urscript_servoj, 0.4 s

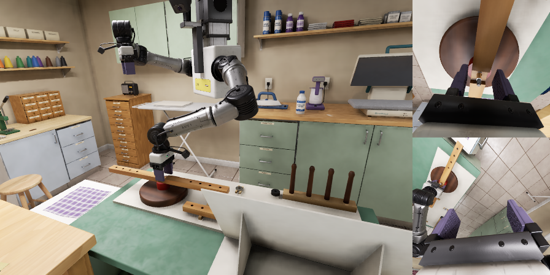R joints 103 -1 -77 72 -81 106 -104, 508 99 497, 0 0 -100, 0 -100 0, 94. L joints 55 64 -78 97 72 -73 -16, 475 408 103, 0 0 -100, 77 64 0, 50. Torso joints 669. Base. Camera 657 1183 520, -41 -85 -33, -89 45 -4
servoj([1.7978, -0.0209, -1.3463, 1.2581, -1.4151, 1.8454, -1.8151]) # right
rq_move(0) # right
servoj([0.9631, 1.1098, -1.3595, 1.6870, 1.2583, -1.2715, -0.2784]) # left
rq_move(120) # left
set_torso([0.669])
set_base([0.000, 0.000, 0.0000])

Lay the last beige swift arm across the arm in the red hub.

servoj([0.9168, 1.3132, -1.3308, 1.7225, 1.3398, -1.2097, -0.4436]) # left
rq_move(106) # left
set_base([0.000, 0.000, 0.0005])
